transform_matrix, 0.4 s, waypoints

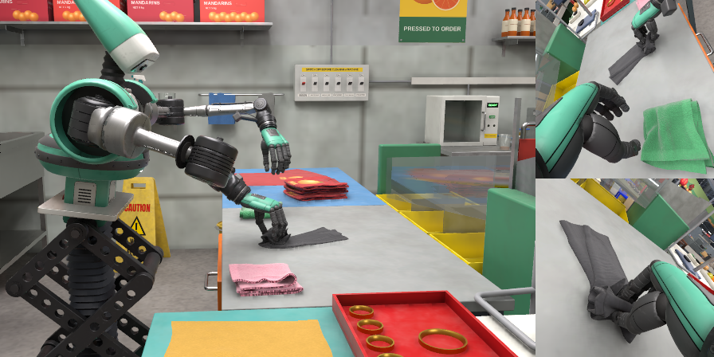R 478 -26 823, 25 -8 -96, 93 -25 27, 11, tips 14 27 126, 21 52 126, 4 53 126, -13 50 122, -28 53 110. L 492 315 955, -1 0 -100, -34 94 0, 47, tips 15 -16 124, 21 -78 125, 4 -78 126, -13 -78 122, -28 -80 109. Base. Camera 349 -1511 1240, 7 98 -17, 100 -7 0
right matrix: 0.267 0.930 0.253 0.478 0.964 -0.255 -0.081 -0.026 -0.011 0.265 -0.964 0.823; gripper: 0.011; thumb: 0.014 0.027 0.126; index: 0.021 0.052 0.126; middle: 0.004 0.053 0.126; ring: -0.013 0.050 0.122; little: -0.028 0.053 0.110
left matrix: -0.939 -0.343 -0.007 0.492 -0.343 0.939 -0.005 0.315 0.008 -0.002 -1.000 0.955; gripper: 0.047; thumb: 0.015 -0.016 0.124; index: 0.021 -0.078 0.125; middle: 0.004 -0.078 0.126; ring: -0.013 -0.078 0.122; little: -0.028 -0.080 0.109
base: 0.000 0.000 0.000

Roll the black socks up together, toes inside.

right matrix: 0.267 0.930 0.251 0.482 0.964 -0.254 -0.083 -0.028 -0.013 0.264 -0.964 0.821; gripper: 0.000; thumb: 0.019 0.068 0.108; index: 0.018 0.030 0.116; middle: 0.005 0.042 0.121; ring: -0.013 0.047 0.122; little: -0.028 0.049 0.109
left gripper: 0.048; ring: -0.012 -0.079 0.122
